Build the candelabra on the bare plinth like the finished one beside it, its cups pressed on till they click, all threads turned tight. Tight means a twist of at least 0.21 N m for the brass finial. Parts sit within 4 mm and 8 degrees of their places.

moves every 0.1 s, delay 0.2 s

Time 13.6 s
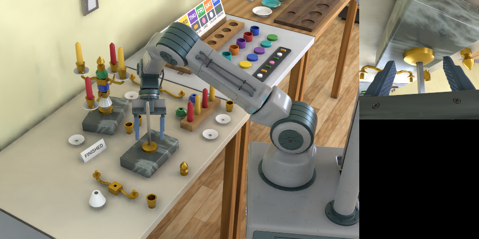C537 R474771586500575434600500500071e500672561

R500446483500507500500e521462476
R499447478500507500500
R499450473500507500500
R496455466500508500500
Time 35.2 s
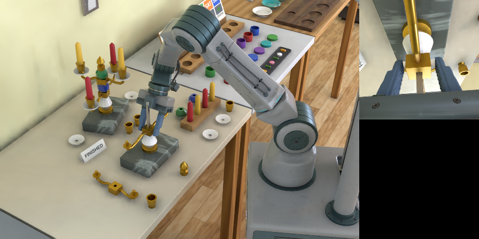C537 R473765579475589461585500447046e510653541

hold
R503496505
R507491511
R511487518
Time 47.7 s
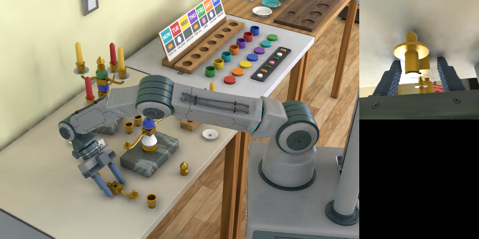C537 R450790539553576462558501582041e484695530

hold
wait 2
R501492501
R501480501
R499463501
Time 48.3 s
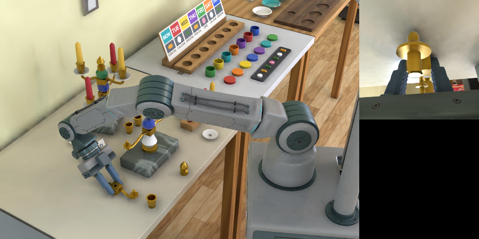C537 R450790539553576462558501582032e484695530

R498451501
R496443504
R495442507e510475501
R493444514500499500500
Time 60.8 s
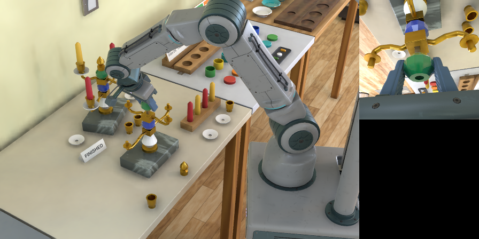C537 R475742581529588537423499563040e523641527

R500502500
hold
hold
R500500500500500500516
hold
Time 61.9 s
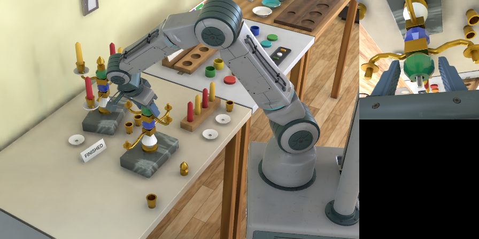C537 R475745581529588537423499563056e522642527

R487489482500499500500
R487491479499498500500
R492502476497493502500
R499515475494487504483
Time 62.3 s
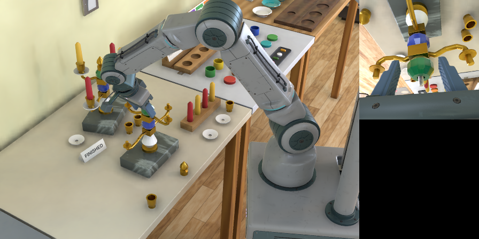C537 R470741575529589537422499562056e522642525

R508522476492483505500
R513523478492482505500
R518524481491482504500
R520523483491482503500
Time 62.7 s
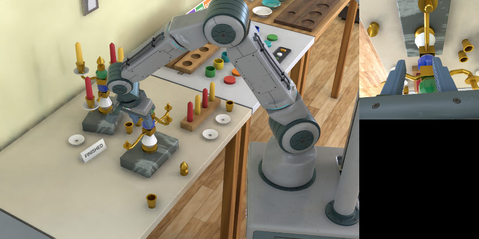C537 R472749565516593533410499545039e528638525

R523522486491482503500
R525522487490482503500
R527521489490482502500
R528521492490482501500
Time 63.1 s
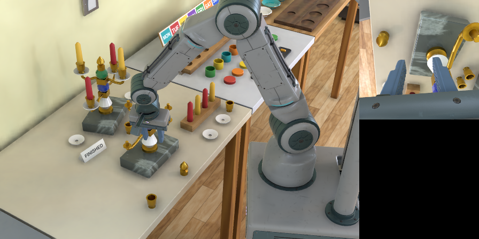C537 R483759558503598522401499517039e535634528

R528520495490482500500
R529520498490482500500
R528521502490482499500
R526521505491482499500
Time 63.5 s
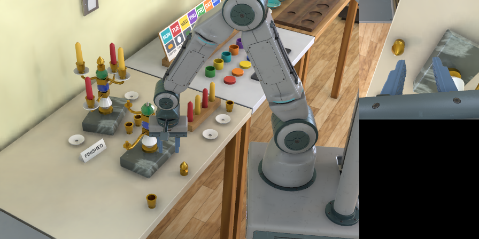C537 R494767556498600509400499492039e538633535

R518519508493487499500
R512515509496492499500
R505509506498496499500
hold
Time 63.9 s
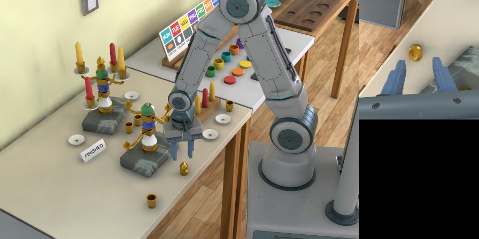C537 R501775560499600500403499476039e536635546

hold
hold
R500508500
R500517500
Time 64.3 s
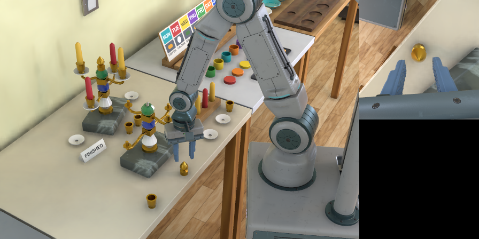C537 R501775560499600500403499475039e536636547

R500527499
R499531499
R500527499
R500519500
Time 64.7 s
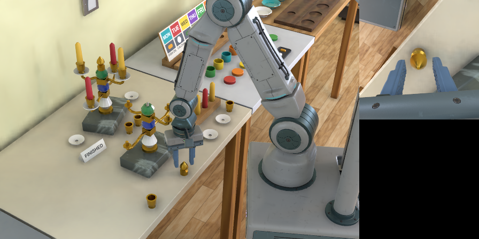C537 R501785560500600500403500475039e527642551

R500511500
R500507500
hold
R500501500
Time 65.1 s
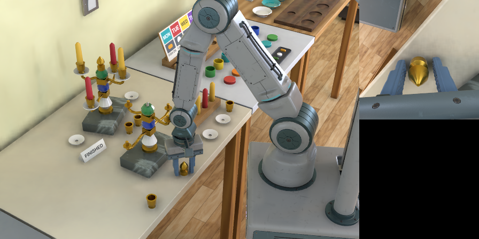C537 R501790560500600500403500475039e521646553

hold
R500500500500500500479
hold
hold
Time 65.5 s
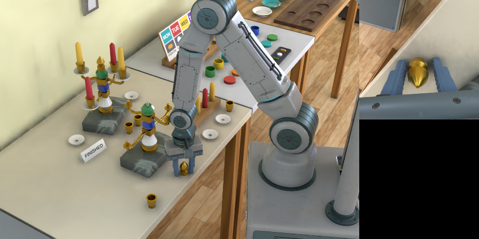C537 R501791560499600500403499475027e521646553

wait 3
R500492500
R500482499
R499467496
R497456492e538472478
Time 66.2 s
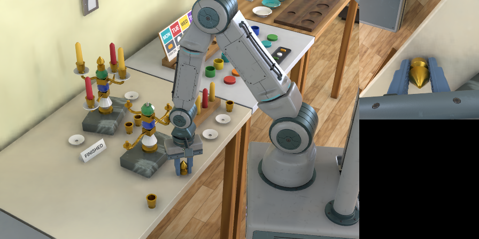C537 R501786559499600500403499475027e524644552

R493449488e543471473
R490448486e543476474
R487448488
R484449491
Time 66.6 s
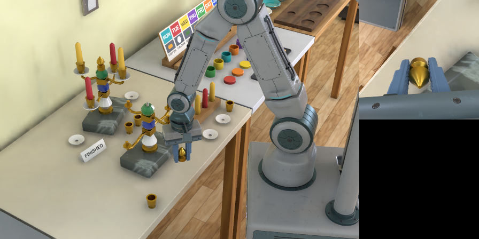C537 R498765554499600500403499475027e540632542

R480450498
R477451505
R475454515500500501500
R475458523
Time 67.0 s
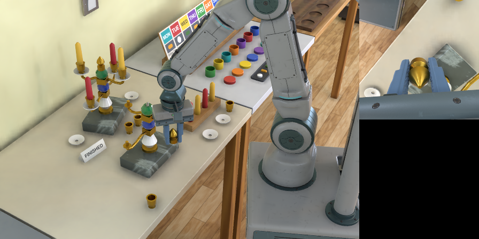C537 R490745554499600500403499475027e553628537

R475464532
R475471538500500501500
R476480543
R478488543500500501500
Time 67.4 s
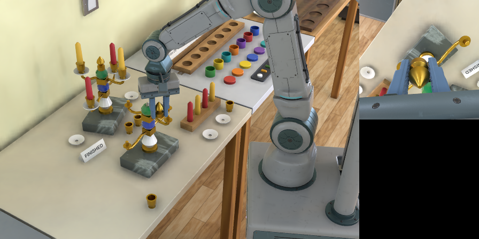C537 R479731568498600500403498474027e553628539

R484499533
R491507520
R497507508
hold
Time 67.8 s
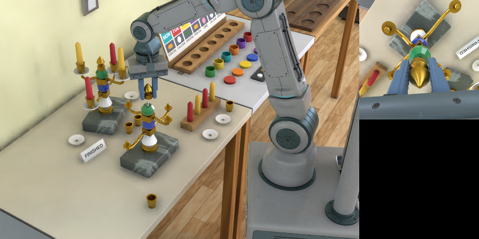C537 R474730579497600499403497475027e546631544

R500500500
hold
hold
R500504499
R500507499500501501500
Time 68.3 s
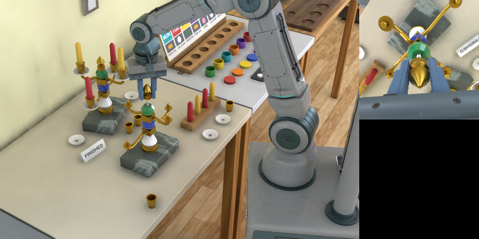C537 R473731580497600500403497475027e545631545

R499510499
R499509500
R500510500
R500509500
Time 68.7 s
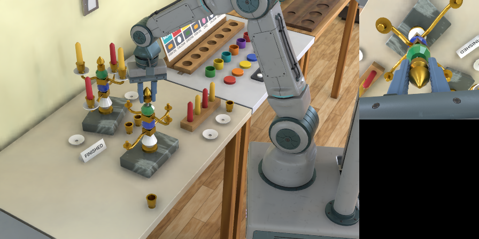C537 R473735580496600500403496475027e544632545

hold
R500502500
hold
hold
R500502500499522500500
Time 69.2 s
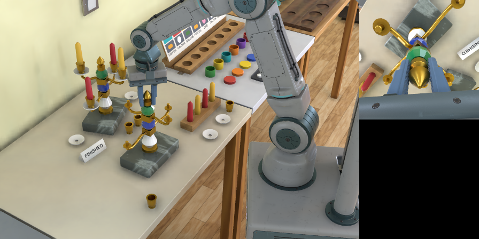C537 R473737580497600500403497475027e543632546

R500502500499544500500
R500502500498555500500
R500502500498556500500
R501501500498557501500
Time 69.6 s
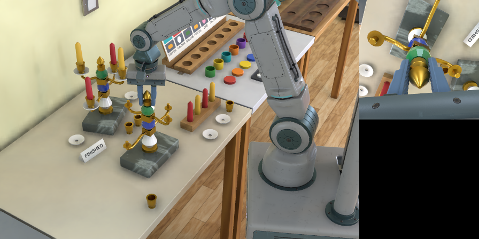C537 R473737580497600500405497532027e542632544

R501501499498557501500
R501501499498557501500
R501501499498557500500
R501501499498557500500
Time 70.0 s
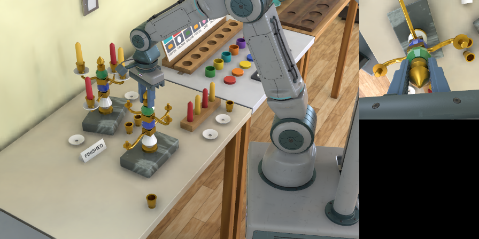C537 R473737580496600501448498585027e541632542

R502501499498557500500e494502490
R502501498497557500500
R502501498497557500500
R502501498497557500500
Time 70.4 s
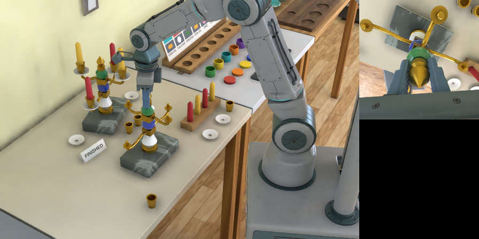C537 R473737580497600501524500597027e539633538

R502501498497557500500
R501501497497557500500
R501501497497557501500
R501501497498557501500
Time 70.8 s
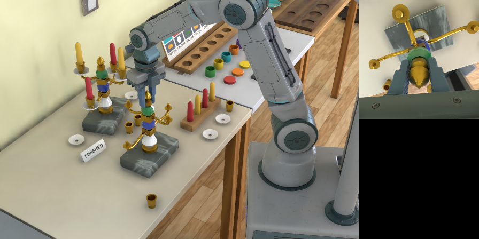C537 R473737580498600501586502550027e536634535

R501501497498557501500
R500501497497557501500e493503488
R500501497497557501500
R500501497498557501500
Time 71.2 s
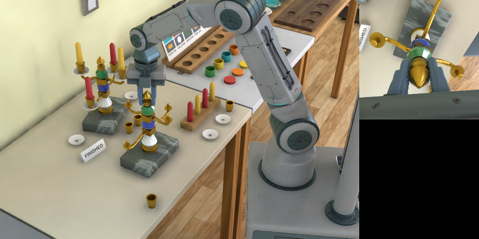C537 R473737580498600500596502474026e534635531

R500501497498557501500
R500501497498557500500
R500501497498556500500
R500500497498556500500
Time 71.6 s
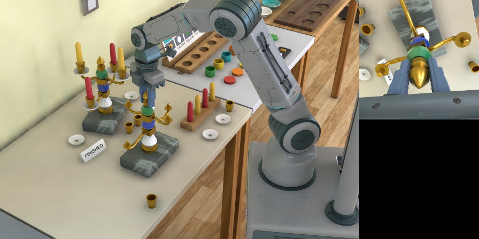C537 R473737580497600500549501413026e531636526

R500500497498553500500e486509482
R500500497498535499500
R499500498498515499500
hold
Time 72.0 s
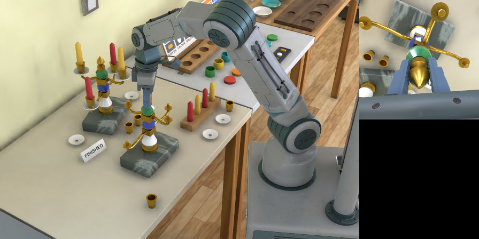C537 R473737580496600501483500401027e527639519

R499500498
R499500498499500500510
hold
hold
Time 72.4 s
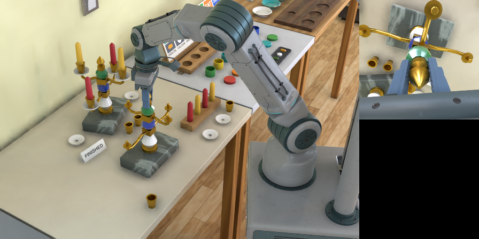C537 R473737580497600501480500402037e526640519

hold
R501500500500496501500
R500500500500477501500
R500500500501457500500
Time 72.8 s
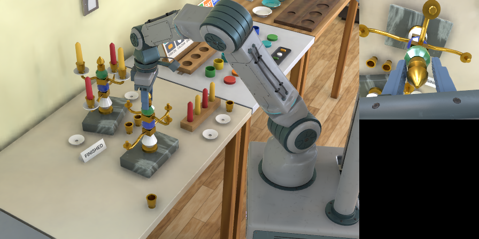C537 R473737579496600500485500401037e526639519

R500500501501445500500
R500500500502442500500
R500500500502442500500
R501500500501442500500
